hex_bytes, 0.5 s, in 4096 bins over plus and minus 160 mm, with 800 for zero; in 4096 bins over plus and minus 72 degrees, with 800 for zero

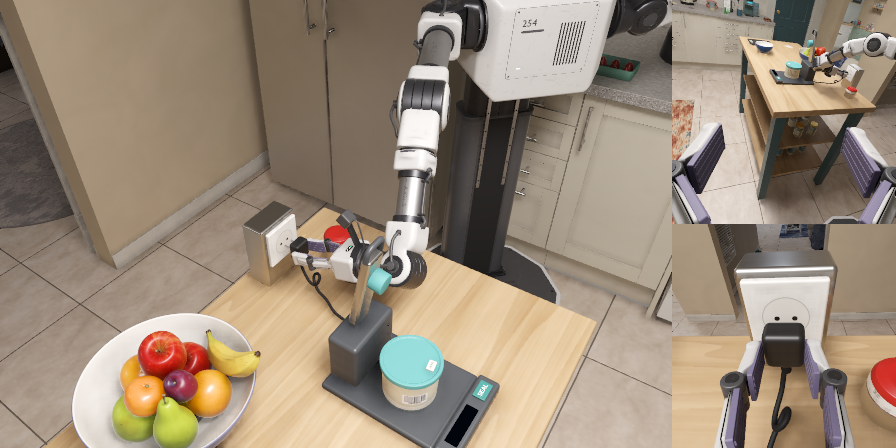R -85 768 851, -82 25 52, 54 1 84, 35. L 908 516 1012, -83 14 -54, -56 -16 81, 96. Camera 868, -2 63 77, 100 4 0

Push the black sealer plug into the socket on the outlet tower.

8288198A88138077FACAF7FF7FA801800800800000
